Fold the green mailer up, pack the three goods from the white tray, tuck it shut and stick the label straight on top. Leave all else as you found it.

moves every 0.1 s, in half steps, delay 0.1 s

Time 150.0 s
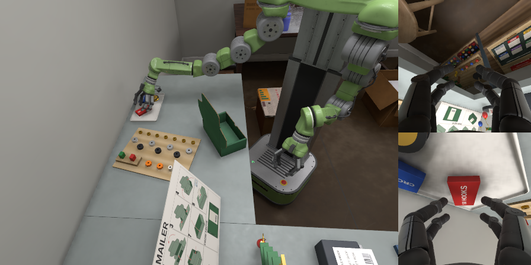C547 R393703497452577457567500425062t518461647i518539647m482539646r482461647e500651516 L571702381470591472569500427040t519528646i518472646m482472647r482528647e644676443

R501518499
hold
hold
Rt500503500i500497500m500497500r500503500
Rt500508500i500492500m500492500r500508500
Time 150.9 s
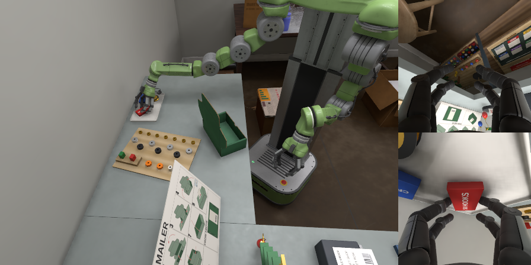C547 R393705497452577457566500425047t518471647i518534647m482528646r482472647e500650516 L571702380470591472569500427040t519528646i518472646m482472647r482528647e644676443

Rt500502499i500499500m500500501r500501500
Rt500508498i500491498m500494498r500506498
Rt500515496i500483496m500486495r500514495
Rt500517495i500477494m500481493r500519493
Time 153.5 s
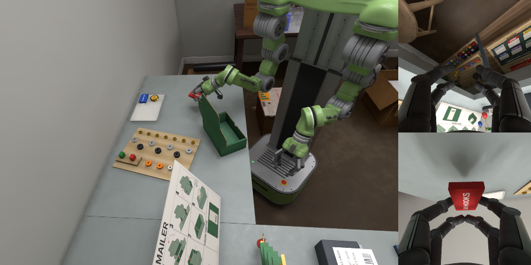C547 R485680492432560542448501415043t518473647i518533647m482507641r482493641e574681515 L571702380470591472569500427040t519528646i518472646m482472647r482528647e644676443

R589488405506472514500
R573492394506458508500
R563494387504452501500
R549500388502448491500
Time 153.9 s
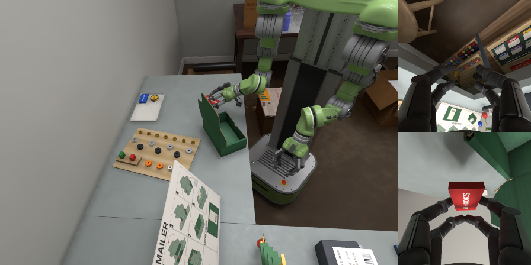C547 R503678471419551528468501405043t518473647i518533647m482507641r482493641e571680519 L571702380470591472569500427040t519528646i518472646m482472647r482528647e644676443

R534504389500446482500
R522506391501446474500
R513510392501444469500
R509518396499446467500
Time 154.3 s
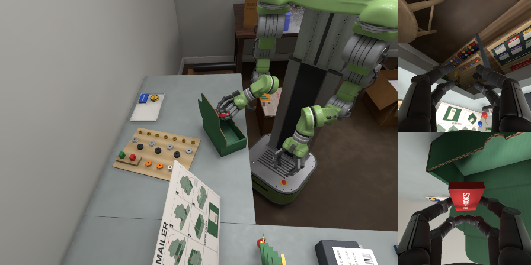C547 R509679447422563497507504400043t518473647i518533647m482507641r482493641e569680511 L571702380470591472569500427040t519528646i518472646m482472647r482528647e644676443

R507526402501450469500
R506548433500464479500
R504572466499480489500
R502584489
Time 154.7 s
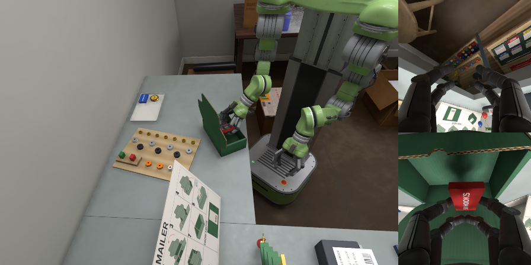C547 R511688429439576477536501407043t518473647i518533647m482507641r482493641e568681507 L571702380470591472569500427040t519528646i518472646m482472647r482528647e644676443

R501578499
R503560503499498499500
R503540503
R501522501t500513497i500479495m500502501r500499501
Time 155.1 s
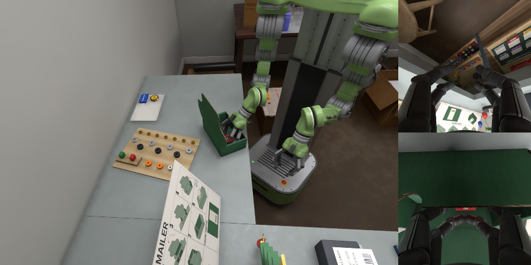C547 R511703428441577476538500408043t518473647i518533647m482507641r482493641e570682512 L571702380470591472569500427040t519528646i518472646m482472647r482528647e644676443

Rt500508498i500486497m500508503r500493503
Ri500487497m500509503r500492503
Rt500510498i500485497m500505502r500496502
Rt500509498i500487497m500499500r500501500
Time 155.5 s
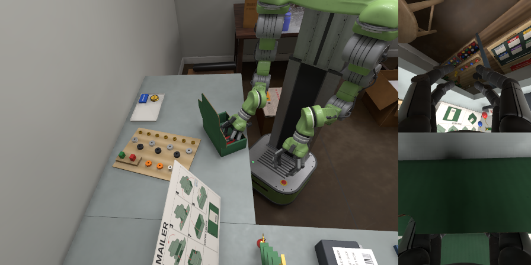C547 R511705428441577475538500408044t518472647i518533647m482514644r482487643e570682512 L571702380470591472569500427040t519528646i518472646m482472647r482528647e644676443

Rt500503499i500495499
Rt500499500i500501500m500498499r500502499
Rt500499500i500501500m500500499r500500499
Rt500499500i500502500m500502500r500498500
Rt500498500i500503500m500503500r500497500
Rt500495499i500505500m500508501r500492501
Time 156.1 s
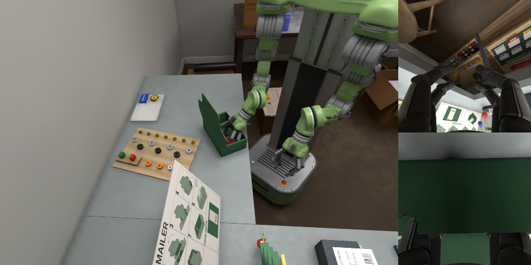C547 R511705428441577475538500408048t518470647i518535646m482513643r482488643e570682512 L571702380470591472569500427040t519528646i518472646m482472647r482528647e644676443

Rt500489499i500512500m500520503r500479503
Rt500488499i500515500m500522503r500477503
Rt500495500i500516500m500518503r500481503
Ri500512499m500510501
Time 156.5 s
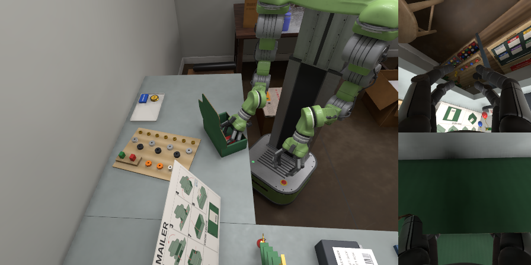C547 R511705428441577475538500408069t518459646i518544647m482531646r482469646e570682512 L571702380470591472569500427040t519528646i518472646m482472647r482528647e644676443

Rm500505500r500495500
hold
Ri500501500r500498500
R500494500
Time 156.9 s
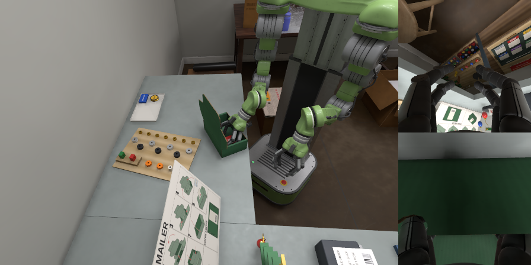C547 R511705428441577475538500408077t518461647i518553646m482538646r482462646e570682512 L571702380470591472569500427040t519528646i518472646m482472647r482528647e644676443

R500462503i500491501
R500424506i500486501
R499404510499502501500t500501500i500492501r500501500e491492468
R497404519499506504500t500508499i500492500m500490499r500511499e490492467
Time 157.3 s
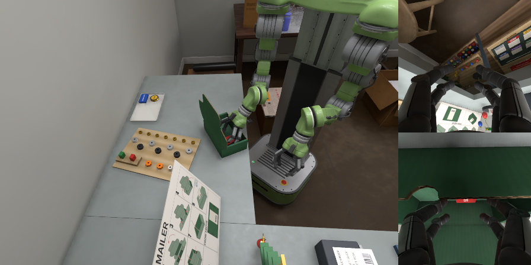C547 R511694428441577475539500408068t518461647i518545647m482539646r482461647e569681508 L571702380470591472569500427040t519528646i518472646m482472647r482528647e644676443

R496424550499524513500t500501500m500501500r500501500e498494490
R495450584500542521500t500499500r500498500
R495470602499550526500m500505501
R492482608497554527500
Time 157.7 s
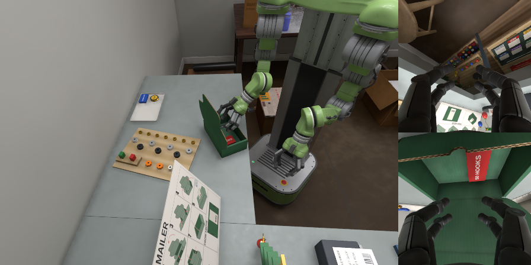C547 R510680441429569488519502402061t518462646i518540647m482538646r482463646e570680512 L571702380470591472569500427040t519528646i518472646m482472647r482528647e644676443

R483490613497558524500
R473494618498560520500
R457498617499556510500
R443502615499554501500
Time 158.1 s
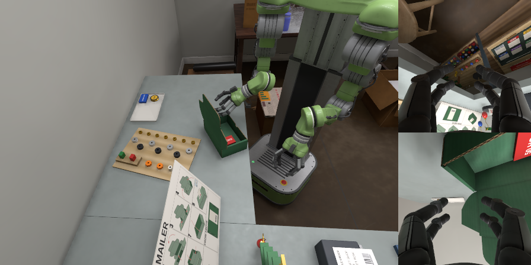C547 R505678466420558518478500403062t518461646i518539646m482539647r482461646e572680520 L571702380470591472569500427040t519528646i518472646m482472647r482528647e644676443

R430506612497550495500
R421510604495542490500
R408510589495524485500
R394510571493504483500e464510450 Le500498500
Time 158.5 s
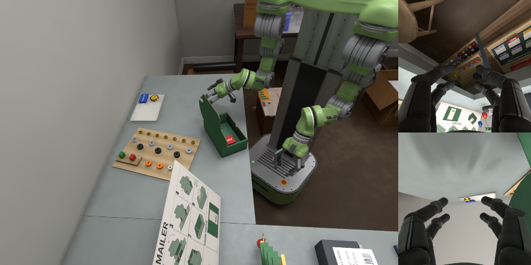C547 R489679490434563540448500415062t518461646i518539646m482539647r482461646e573680513 L571702380470591472569500427040t519528646i518472646m482472647r482528647e644676443

R378510550493480483500
R371510530493462483500
R371508525494450486500
R373510529495446488500
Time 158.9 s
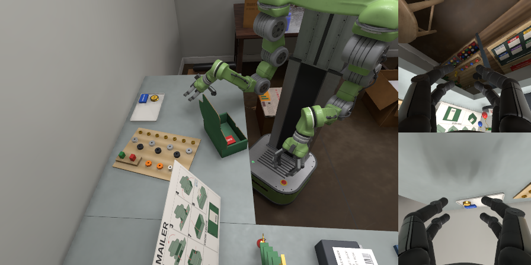C547 R463682498438574526463502407062t518461646i518539646m482539647r482461646e558680505 L571702380470591472569500427040t519528646i518472646m482472647r482528647e644676443

R381512541495442490500
R393514555495438493500
R406516566496438499500
R418518574497438503500
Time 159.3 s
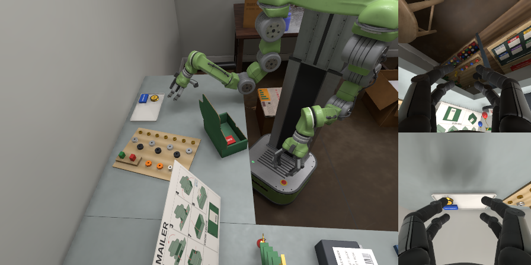C547 R438685507439579496506500400062t518461646i518539646m482539647r482461646e540676510 L571702380470591472569500427040t519528646i518472646m482472647r482528647e644676443

R421518580499438504500
R424518580499440504500
R423518581499440504500
R428516578499442504500
